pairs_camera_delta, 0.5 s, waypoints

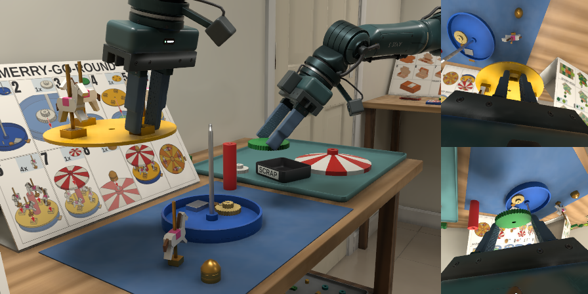R 85 -17 810, -62 78 8, 13 21 -97, 68. L -98 -33 587, -18 91 36, -61 18 -77, 22. Base. Camera 293, -1 -98 -22

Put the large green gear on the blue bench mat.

R: position x=+15 y=+97 z=+31 rotation rx=+0.1 ry=+0.0 rz=+0.0 grip=-10 | L: position x=+0 y=+0 z=+0 rotation rx=+0.1 ry=+0.0 rz=+0.1 grip=-22 | base forward=+0 left=+0 turn_left=+0.0
